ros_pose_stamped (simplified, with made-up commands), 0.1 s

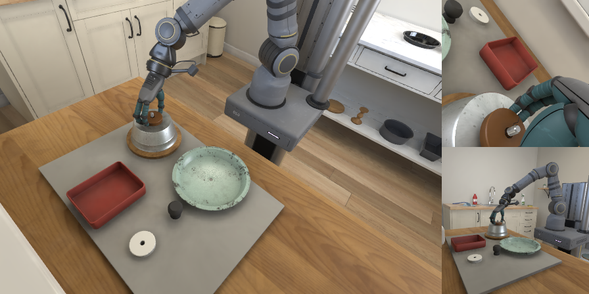R 465 -144 104, 0 0 -100, 99 14 0, 49, tips 13 7 104, 18 69 105, 4 69 105. Base. Camera 786 279 555, -59 -35 -73, -61 78 12
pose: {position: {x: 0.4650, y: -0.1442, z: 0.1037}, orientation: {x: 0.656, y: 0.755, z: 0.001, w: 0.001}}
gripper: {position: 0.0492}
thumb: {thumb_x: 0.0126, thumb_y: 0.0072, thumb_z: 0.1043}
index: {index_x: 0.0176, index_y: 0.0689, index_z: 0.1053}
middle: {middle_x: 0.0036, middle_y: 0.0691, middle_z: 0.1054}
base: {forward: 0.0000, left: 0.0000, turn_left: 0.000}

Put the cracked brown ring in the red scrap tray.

pose: {position: {x: 0.4649, y: -0.1442, z: 0.1038}, orientation: {x: 0.656, y: 0.755, z: 0.001, w: 0.001}}
gripper: {position: 0.0314}
thumb: {thumb_x: 0.0135, thumb_y: 0.0265, thumb_z: 0.1023}
index: {index_x: 0.0176, index_y: 0.0564, index_z: 0.1033}
middle: {middle_x: 0.0036, middle_y: 0.0621, middle_z: 0.1034}
base: {forward: 0.0001, left: 0.0001, turn_left: 0.000}
